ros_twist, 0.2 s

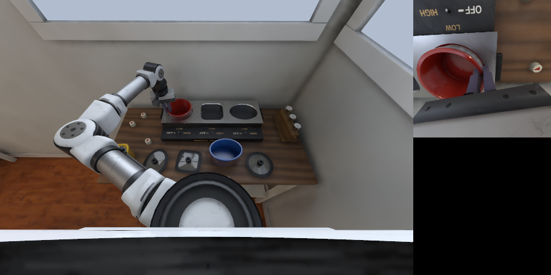R 778 210 898, 1 -2 -100, -18 98 -3, 8. Base. Head 0 57. Camera 240 0 1455, 54 0 -84, 0 -100 0

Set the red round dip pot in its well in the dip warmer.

twist: {linear: {x: 0.000, y: 0.000, z: 0.000}, angular: {x: 0.00, y: 0.00, z: 0.00}}
gripper: {position: 0.021}
cmd_vel: {linear: {x: 0.000, y: 0.000}, angular: {z: 0.00}}
head: {pan: 0.00, tilt: 0.00}
